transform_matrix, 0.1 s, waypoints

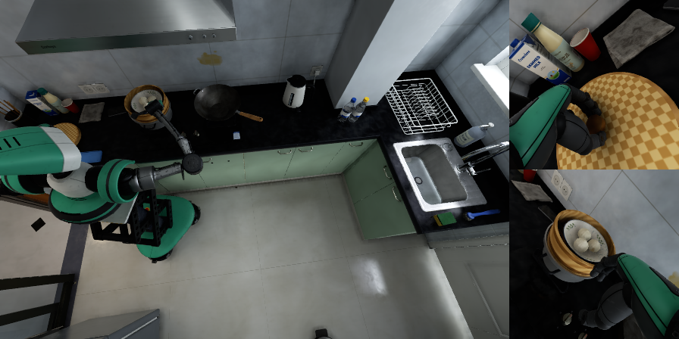R 483 -192 648, 7 5 -100, 82 57 8, 59, tips 15 10 124, 24 84 125, 6 84 125, -10 40 66, -21 39 60. L 417 591 415, 1 0 -100, -95 -30 -1, 27, tips 15 -24 124, 23 -64 125, 6 -67 125, -10 -41 63, -21 -39 57. Base. Camera -220 -804 1617, 40 3 -92, 10 -100 1
right matrix: -0.575 0.815 0.065 0.483 0.818 0.574 0.047 -0.192 0.001 0.081 -0.997 0.648; gripper: 0.059; thumb: 0.015 0.010 0.124; index: 0.024 0.084 0.125; middle: 0.006 0.084 0.125; ring: -0.010 0.040 0.066; little: -0.021 0.039 0.060
left matrix: 0.298 -0.955 0.009 0.417 -0.955 -0.298 -0.001 0.591 0.003 -0.009 -1.000 0.415; gripper: 0.027; thumb: 0.015 -0.024 0.124; index: 0.023 -0.064 0.125; middle: 0.006 -0.067 0.125; ring: -0.010 -0.041 0.063; little: -0.021 -0.039 0.057
base: 0.000 0.000 0.000

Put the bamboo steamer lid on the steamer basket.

right matrix: -0.575 0.815 0.065 0.483 0.818 0.574 0.047 -0.192 0.001 0.080 -0.997 0.648; thumb: 0.014 0.009 0.124; ring: -0.010 0.040 0.065
left matrix: 0.298 -0.954 0.009 0.417 -0.954 -0.298 -0.001 0.590 0.004 -0.008 -1.000 0.437; gripper: 0.012; thumb: 0.016 -0.040 0.121; index: 0.023 -0.058 0.123; middle: 0.006 -0.057 0.123; ring: -0.010 -0.042 0.060; little: -0.021 -0.041 0.054
base: 0.000 0.000 0.001
